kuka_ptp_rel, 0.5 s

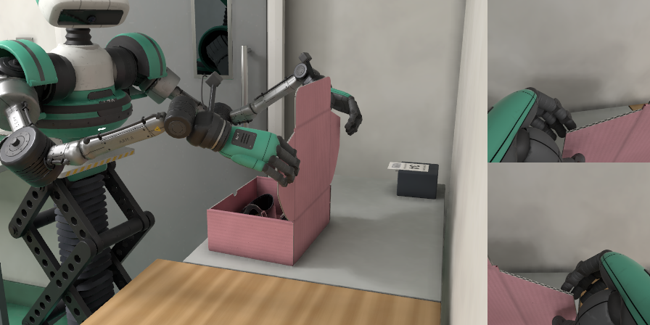R joints 62 32 -36 70 74 -53 28, 688 -134 240, 10 71 -70, 99 -1 12, 29, tips 15 25 124, 21 69 125, 4 69 125, -12 70 122, -27 71 109. L joints 43 29 0 83 56 -69 26, 648 276 239, 23 -68 -70, -97 -22 -11, 28, tips 15 -25 124, 21 -68 125, 4 -68 125, -13 -70 122, -28 -71 109. Torso joints 305. Base. Camera 1148 -1033 531, -50 82 -27, 86 51 -1

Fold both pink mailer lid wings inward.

R: PTP_REL {A1 -0.03, A2 0.06, A3 0.04, A4 0.02, A5 0.07, A6 0.00, A7 -0.05}
R: GRIP(17.0)
R: SET_thumb({thumb_x 0.1, thumb_y 6.6, thumb_z 0.1})
R: SET_index({index_x 0.0, index_y -6.7, index_z 0.0})
R: SET_middle({middle_x 0.0, middle_y -6.3, middle_z -0.1})
R: SET_ring({ring_x 0.0, ring_y -8.5, ring_z 0.0})
R: SET_little({little_x -0.1, little_y -8.7, little_z 0.0})
L: PTP_REL {A1 -0.02, A2 -0.02, A3 -0.04, A4 0.09, A5 -0.07, A6 0.01, A7 0.08}
L: GRIP(17.5)
L: SET_thumb({thumb_x 0.0, thumb_y -5.8, thumb_z 0.0})
L: SET_index({index_x 0.0, index_y 4.0, index_z 0.1})
L: SET_middle({middle_x 0.0, middle_y 6.4, middle_z 0.1})
L: SET_ring({ring_x 0.0, ring_y 7.9, ring_z 0.1})
L: SET_little({little_x 0.1, little_y 7.7, little_z 0.0})
